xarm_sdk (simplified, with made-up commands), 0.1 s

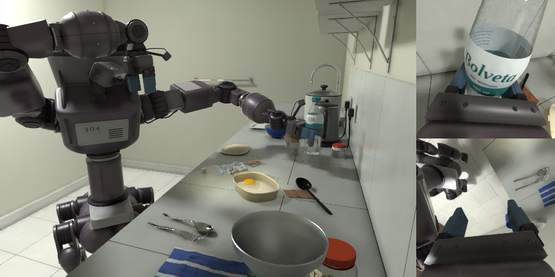R 495 124 370, -3 8 -100, 94 35 0, 80. L 616 761 170, 91 37 -17, 38 -92 0, 60. Camera 1452 -59 449, -89 38 -26, 40 92 -2
right.set_servo_cartesian([495.1, 124.0, 369.8, -179.9, -4.7, 110.3])
right.set_gripper_position(722)
left.set_servo_cartesian([616.0, 760.6, 170.3, -179.5, -79.9, 21.8])
left.set_gripper_position(545)

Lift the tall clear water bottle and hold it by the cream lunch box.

right.set_servo_cartesian([503.5, 140.3, 376.2, -178.6, -5.8, 89.8])
right.set_gripper_position(709)
left.set_servo_cartesian([619.8, 693.2, 179.6, -179.4, -80.1, 12.2])
left.set_gripper_position(518)
